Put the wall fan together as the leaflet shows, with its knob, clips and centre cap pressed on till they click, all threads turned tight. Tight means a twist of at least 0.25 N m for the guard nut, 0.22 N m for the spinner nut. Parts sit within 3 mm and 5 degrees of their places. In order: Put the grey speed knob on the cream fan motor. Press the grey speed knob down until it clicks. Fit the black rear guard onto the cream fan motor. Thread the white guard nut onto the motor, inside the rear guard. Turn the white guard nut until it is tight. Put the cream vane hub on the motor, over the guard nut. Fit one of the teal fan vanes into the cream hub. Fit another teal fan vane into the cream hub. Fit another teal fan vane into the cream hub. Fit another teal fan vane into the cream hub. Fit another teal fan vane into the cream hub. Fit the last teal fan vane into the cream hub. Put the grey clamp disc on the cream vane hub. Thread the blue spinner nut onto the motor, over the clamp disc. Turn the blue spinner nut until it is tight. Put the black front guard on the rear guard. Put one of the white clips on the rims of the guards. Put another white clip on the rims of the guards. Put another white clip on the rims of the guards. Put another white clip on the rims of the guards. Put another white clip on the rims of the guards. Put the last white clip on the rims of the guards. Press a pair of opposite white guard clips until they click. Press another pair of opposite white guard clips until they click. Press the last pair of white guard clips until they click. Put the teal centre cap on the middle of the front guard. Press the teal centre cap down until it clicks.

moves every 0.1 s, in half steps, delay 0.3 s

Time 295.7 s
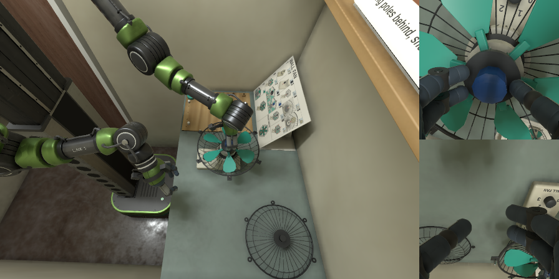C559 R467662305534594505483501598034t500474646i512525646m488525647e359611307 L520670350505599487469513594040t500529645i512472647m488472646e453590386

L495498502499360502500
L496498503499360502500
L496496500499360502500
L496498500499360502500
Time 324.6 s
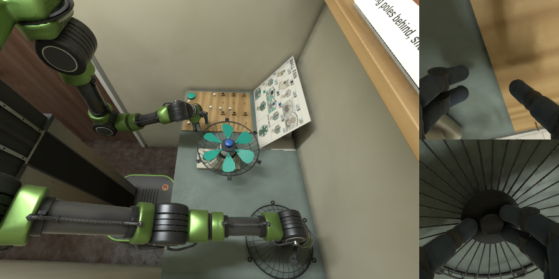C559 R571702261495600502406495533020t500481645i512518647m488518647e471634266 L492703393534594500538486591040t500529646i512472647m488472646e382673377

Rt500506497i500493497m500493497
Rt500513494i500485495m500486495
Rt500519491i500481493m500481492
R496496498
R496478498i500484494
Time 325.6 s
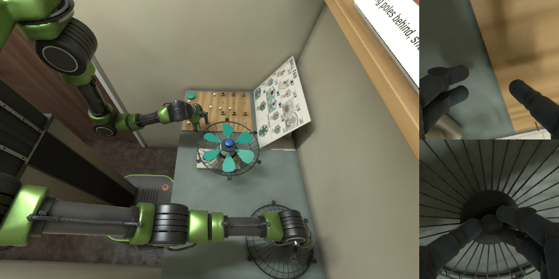C559 R571699261495600502406495533014t500484644i512515646m488514646e471635266 L492703393534594500538486591040t500529646i512472647m488472646e382673377

hold
hold
hold
R485478517
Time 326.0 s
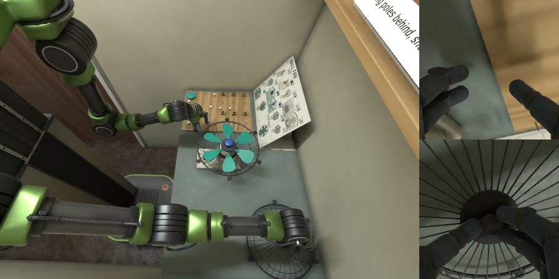C559 R571697261495600502406495533014t500484644i512515646m488514647e471635266 L492703393534594500538486591040t500529646i512472647m488472646e382673377

R468458535
R453434557
R443416567
R441402571
R441394571
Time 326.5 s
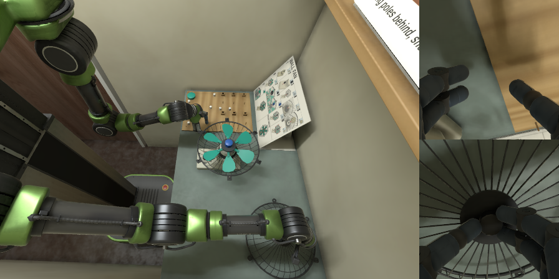C559 R569694264495600502406495533014t500484644i512515646m488514647e467640268 L492703393534594500538486591040t500529646i512472647m488472646e382673377

R444390570
R446390569
R445396577
R441406584
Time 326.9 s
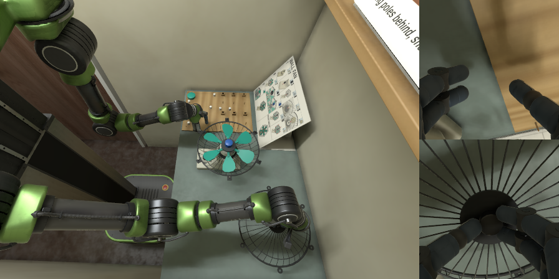C559 R560679275496600502406496533014t500484644i512515646m488514647e462645273 L492703393534594500538486591040t500529646i512472647m488472646e382673377

R434424597501498503500
R429440603
R427454611
R427462615
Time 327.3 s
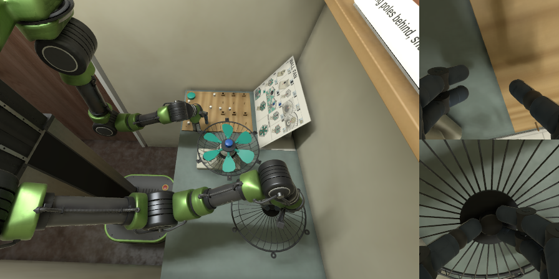C559 R551663288496600502406496533014t500484644i512515646m488514647e461645280 L492703393534594500538486591040t500529646i512472647m488472646e382673377

R430468619
R433470621
R440476625
R447480625
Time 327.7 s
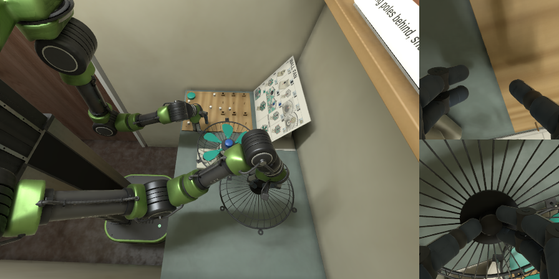C559 R540656306495600502405495532014t500484644i512515646m488514647e457647289 L492703393534594500538486591040t500529646i512472647m488472646e382673377

R448488626
R446496627
R443502624
R443510615499498502500
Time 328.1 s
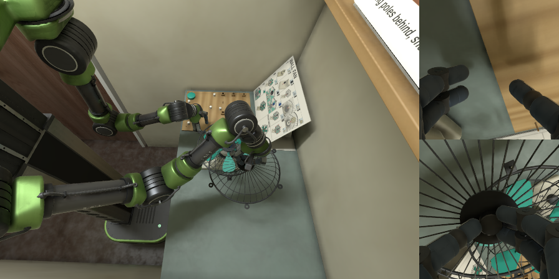C559 R531652326495600502405495532014t500484644i512515646m488514647e454645299 L492703393534594500538486591040t500529646i512472647m488472646e382673377

R456522585
R472534551
R485530521
R493518505
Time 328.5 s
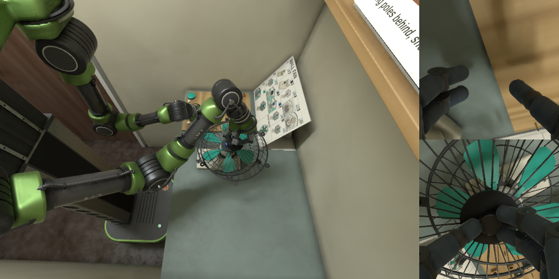C559 R523653345494600501405494532014t500484644i512515646m488514647e450644308 L492703393534594500538486591040t500529646i512472647m488472646e382673377

R496504500503500499500 L499498497
R498498499
hold
hold
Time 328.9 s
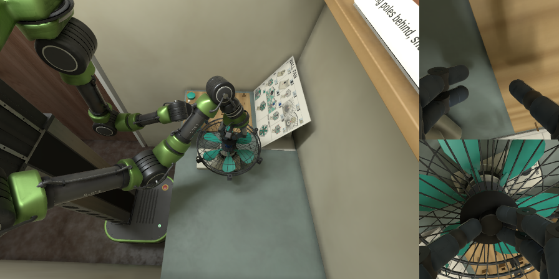C559 R520658350494600501405494531014t500484644i512515646m488514647e448645309 L492703393534594500538486591040t500529646i512472647m488472646e382673377

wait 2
R500498496
hold
R498498495
hold
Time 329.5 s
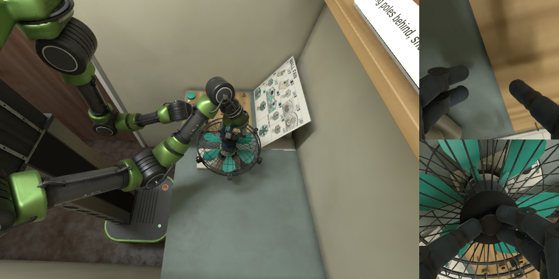C559 R520658350494600502405494531014t500484644i512515646m488514647e448645309 L492703393534594500538486591040t500529646i512472647m488472646e382673377

R497496496
hold
hold
R498498499
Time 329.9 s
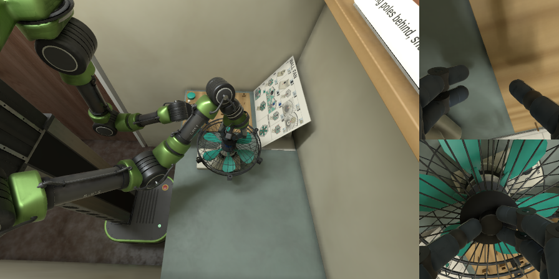C559 R521658350494600502405494531014t500484644i512515646m488514647e448645308 L492703393534594500538486591040t500529646i512472647m488472646e382673377

R497502501
R496506503
R497506501
R498506499
hold
R496502498
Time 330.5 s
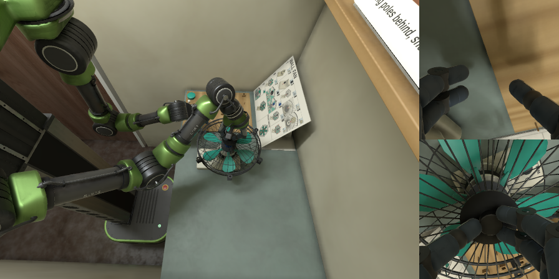C559 R520659350494600502405494531014t500484644i512515646m488514647e448645308 L492703393534594500538486591040t500529646i512472647m488472646e382673377

R496502498
R496502498
R497502496
R497504496
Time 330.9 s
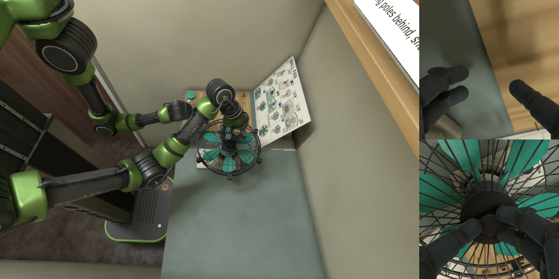C559 R521660350494600502405494531014t500484644i512515646m488514647e448646308 L492703393534594500538486591040t500529646i512472647m488472646e382673377

R499506497
R498508499
R498510499
R496510498
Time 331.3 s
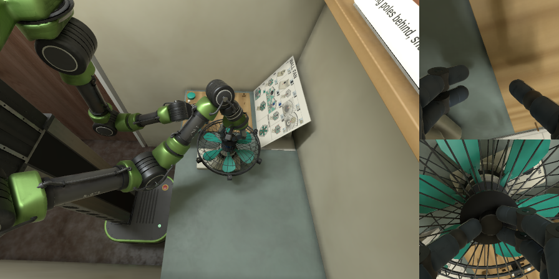C559 R520661350494600502405494531014t500484644i512515646m488514647e447646308 L492703393534594500538486591040t500529646i512472647m488472646e382673377

R496508498
R496506498
hold
hold
